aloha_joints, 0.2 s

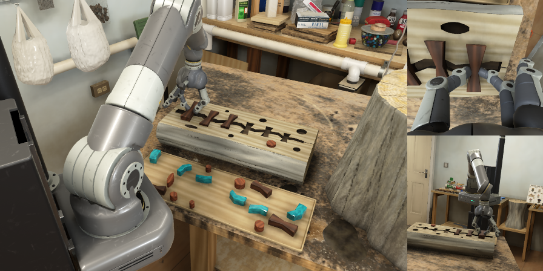R joints -34 51 19 75 -32 65 -87, 523 489 140, -2 5 -100, -54 84 6, 12, tips 0 -20 175, 30 103 174, 0 16 177, -30 94 176. Torso joints 843. Base. Camera -34 -510 794, 43 70 -57, 85 -52 0
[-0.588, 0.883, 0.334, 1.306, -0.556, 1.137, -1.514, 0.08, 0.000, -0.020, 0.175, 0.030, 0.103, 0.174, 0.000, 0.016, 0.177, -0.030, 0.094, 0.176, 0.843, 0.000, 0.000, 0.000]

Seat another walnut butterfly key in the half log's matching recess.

[-0.592, 0.910, 0.333, 1.256, -0.565, 1.205, -1.550, 0.00, 0.000, -0.011, 0.172, 0.030, 0.108, 0.170, 0.000, 0.003, 0.173, -0.030, 0.094, 0.176, 0.843, 0.000, 0.000, 0.000]
